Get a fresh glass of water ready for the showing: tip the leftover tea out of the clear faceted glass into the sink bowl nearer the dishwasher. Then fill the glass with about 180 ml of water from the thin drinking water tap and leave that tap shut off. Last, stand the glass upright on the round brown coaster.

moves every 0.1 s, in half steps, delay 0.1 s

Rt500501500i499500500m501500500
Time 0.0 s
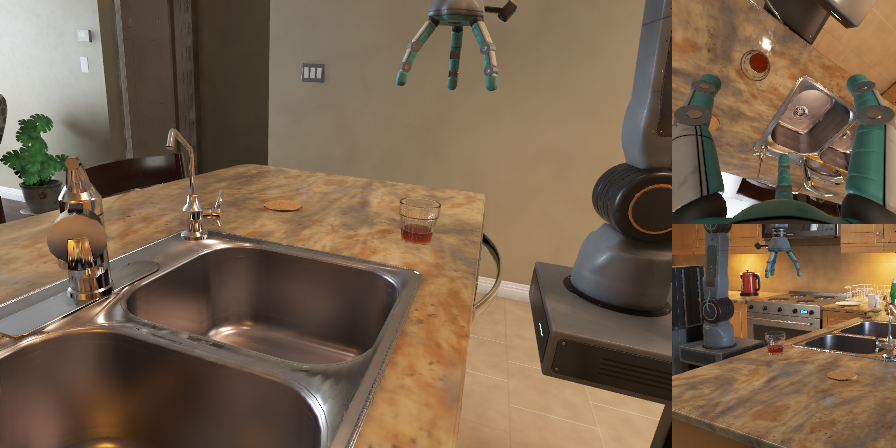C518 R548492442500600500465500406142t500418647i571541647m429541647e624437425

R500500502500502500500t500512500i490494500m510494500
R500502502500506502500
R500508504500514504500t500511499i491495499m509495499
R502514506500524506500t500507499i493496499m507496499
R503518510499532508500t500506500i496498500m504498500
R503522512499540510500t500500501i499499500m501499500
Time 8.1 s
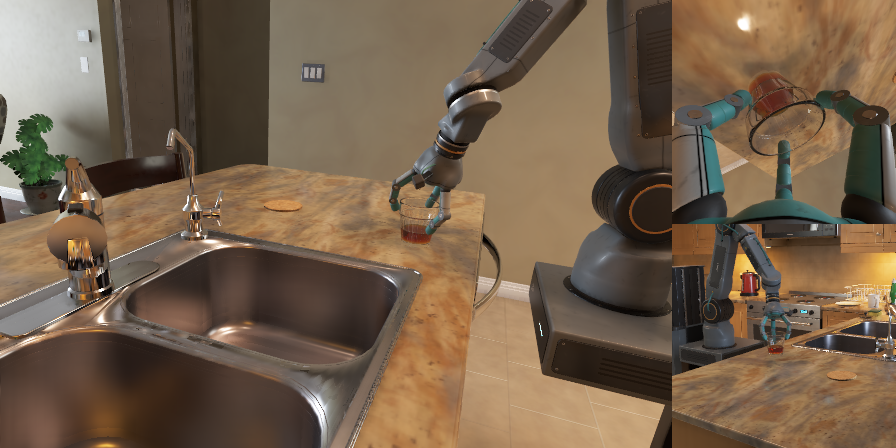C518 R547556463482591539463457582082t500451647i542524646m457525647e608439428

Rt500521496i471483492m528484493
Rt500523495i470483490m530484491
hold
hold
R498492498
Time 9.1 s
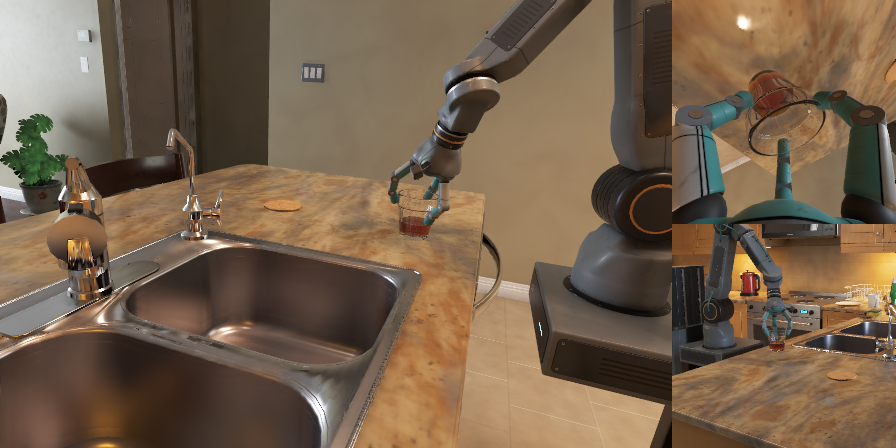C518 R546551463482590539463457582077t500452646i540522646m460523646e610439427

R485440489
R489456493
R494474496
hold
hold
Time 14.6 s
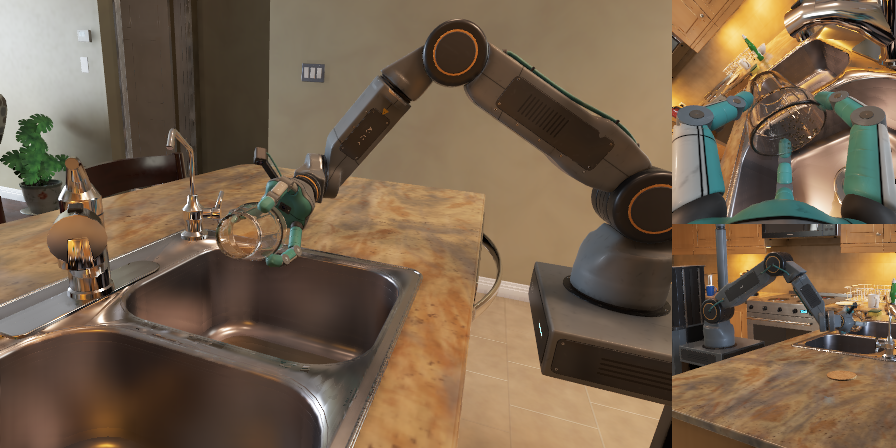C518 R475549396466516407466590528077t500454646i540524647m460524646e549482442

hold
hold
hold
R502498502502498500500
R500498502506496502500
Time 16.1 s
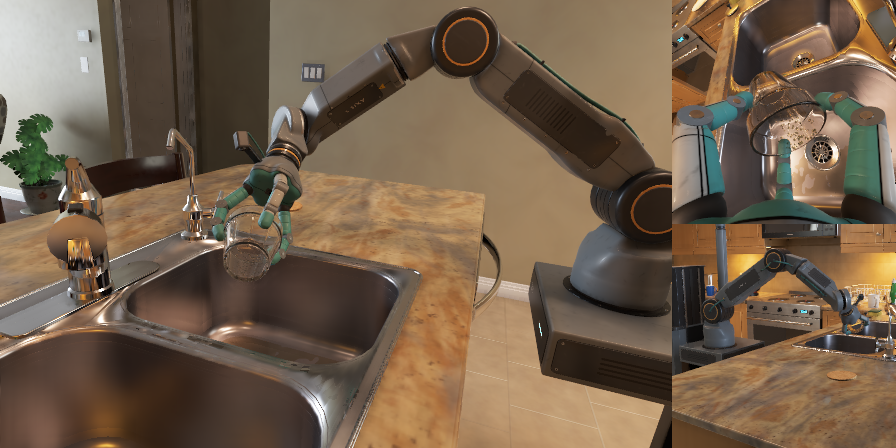C518 R474551396486555418453569554077t500454646i539524646m459524646e551478437

R496502500544478503500
R494504502544478505500t501519496i469485490m529487492
R492506501545478507500
R490510501545478509500
R488516501543476511500
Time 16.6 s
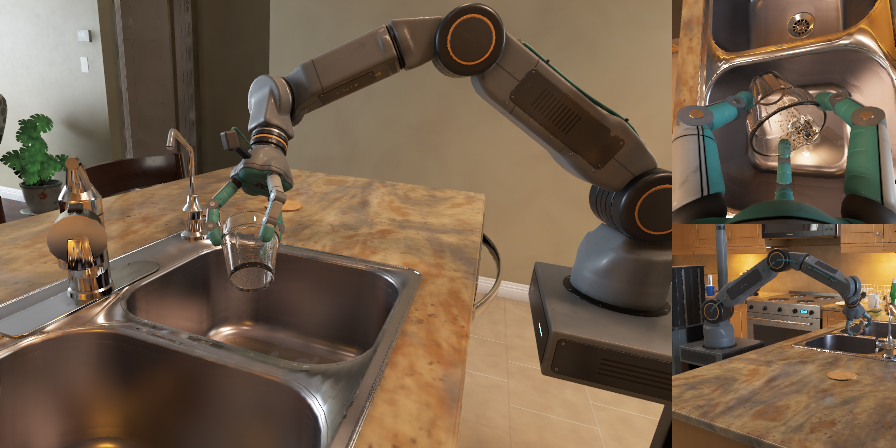C518 R472553397495578437442549565077t500454646i539524646m459524646e550478431

R486520501541476513500
R484526503539474515500
R482530501537474519500
R478534502538474521500
R478538502536474521500
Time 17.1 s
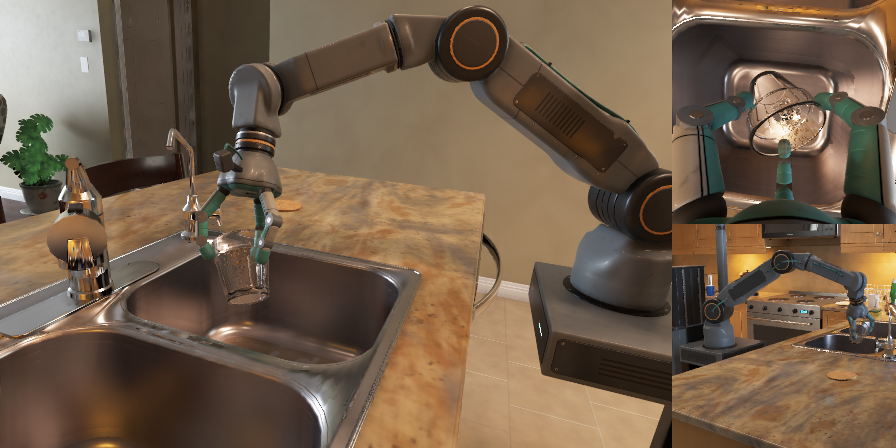C518 R469559398496592461427524564077t500454646i539524646m459524646e548480424

R476540502536472523500
R476542502536472523500
R476540502536472523500t501518496i470484490m529488492
R478540502536472523500
R476540504536474523500
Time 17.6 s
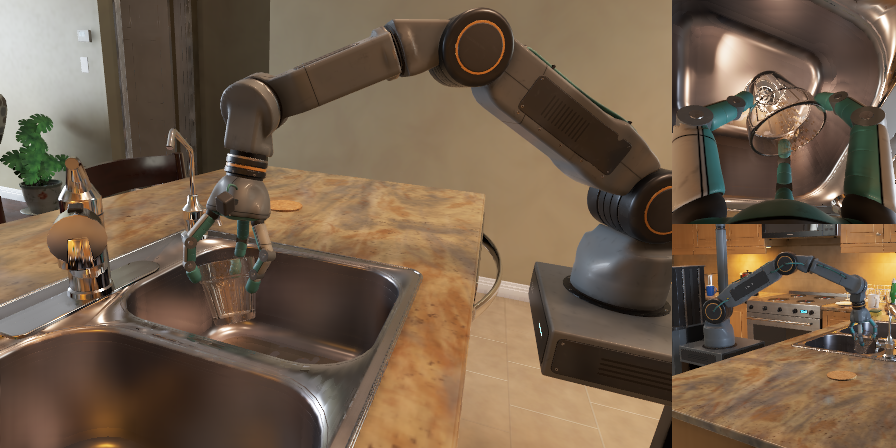C518 R463568399486598483414497551077t500454646i539524646m459524646e547482417

R476546504536474523500
R470558504534474526500
R464572505532474526500
R458582505528476526500
R458586503522480524500
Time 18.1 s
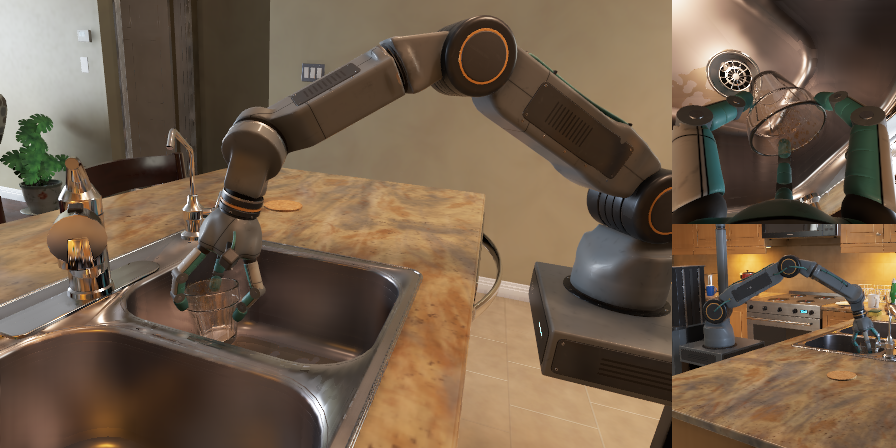C518 R457580400471596502409472531077t500453646i539524646m460524646e546486410

R466578504515484519500
R474564504509490513500
R482552505
R486544505502498504500
R492540505
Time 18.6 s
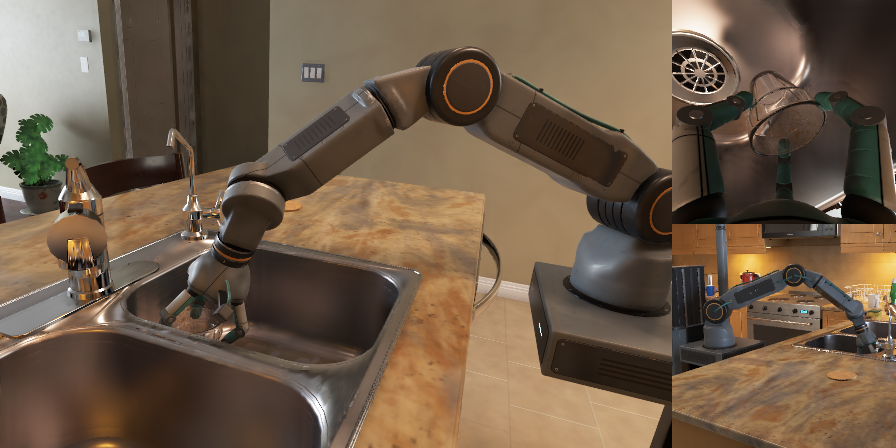C518 R450595401461592508410460520077t500453646i539524646m460524646e541495408

R494532504
R496520504500500502500t501518496m529489492
hold
hold
hold
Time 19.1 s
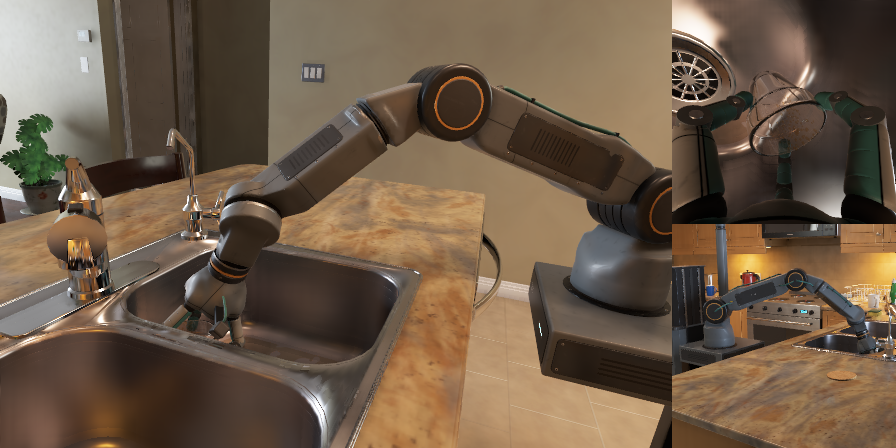C518 R448600401460591508411459519077t500453646i539524646m460524646e539501408

Rt501514498i476488494m522491495
R502500502t500505499i492496499m508497499
Rt500499500i501500500m499500500
Rt500497500i502501500m497501500
Rt500495500i504502500m496502500
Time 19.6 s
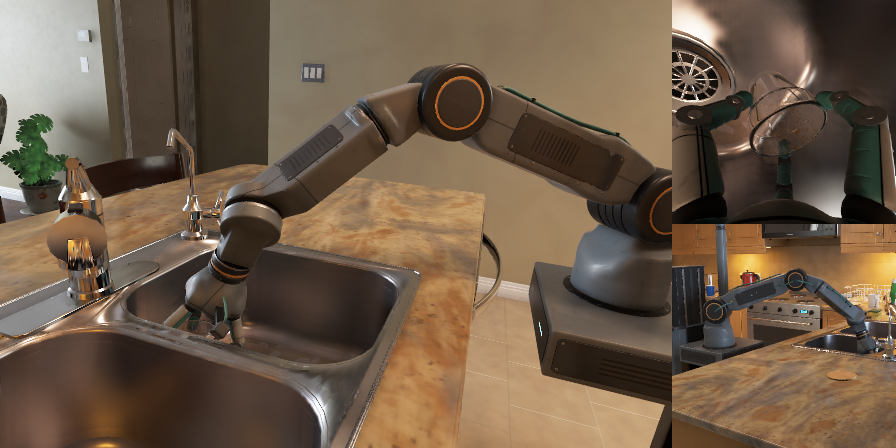C518 R449601401460591508411459519080t500452646i541524646m458525646e539500408

Rt500485500i513507500m487507500
Rt500487500m489506500
Rt500492500i508504500m492504500
Rm498501500
hold
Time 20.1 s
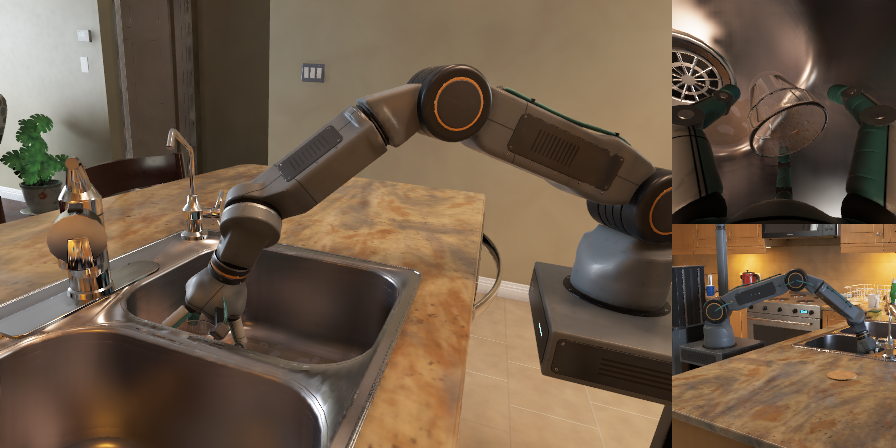C518 R448601401460591508411459519107t500438646i553531647m447531647e539501408

hold
hold
R502494500
R504486500
R508474499
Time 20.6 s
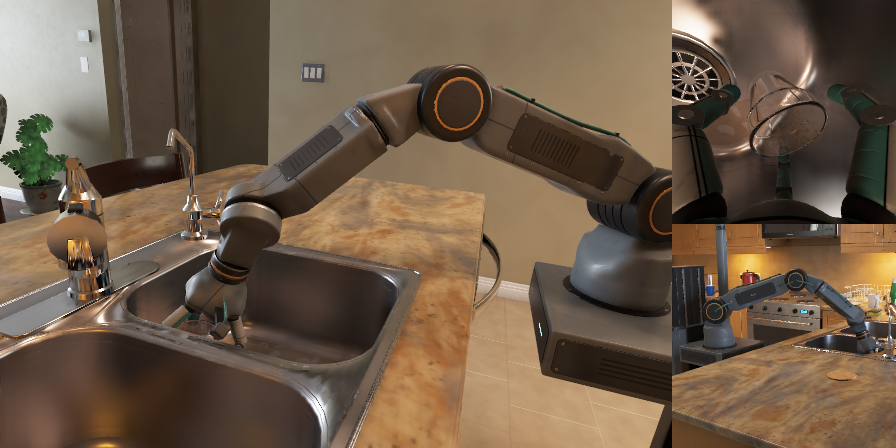C518 R448601401460591508411459519107t500439647i553531647m447531647e539501408

R514450499
R518426499502500502500
R524398498502498502500
R530382502502494502500
R541378515506484504500
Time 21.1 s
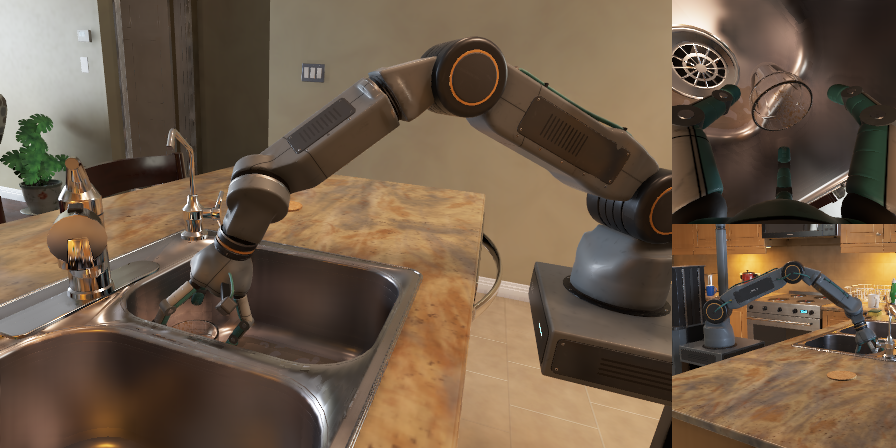C518 R451588401459591509411458518107t500439647i553531647m447531647e543492408

R548384531510474503500
R553400544512466503500
R554414554514460503500
R554424558516458503500
R552430560518456503500
